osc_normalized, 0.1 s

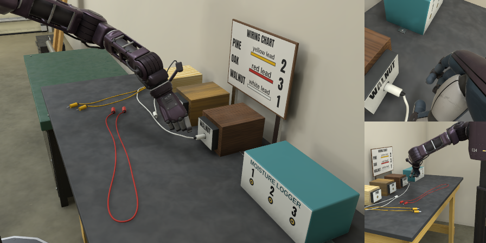R 87 -682 90, 36 -29 -89, -86 -46 -20, 16, tips 14 19 90, 14 60 91, 6 36 62, -9 34 55, -18 33 50. Base. Camera -826 -738 586, 88 6 -46, 8 -100 2

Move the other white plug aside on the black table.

[0.042, 0.032, 0.007, -0.027, -0.003, 0.070, 0.59, 0.000, 0.000, 0.000, 0.000, 0.000, 0.000, 0.000, 0.000, 0.000, 0.000, 0.000, 0.000, 0.000, 0.000, 0.000, 0.000, 0.000, 0.000]
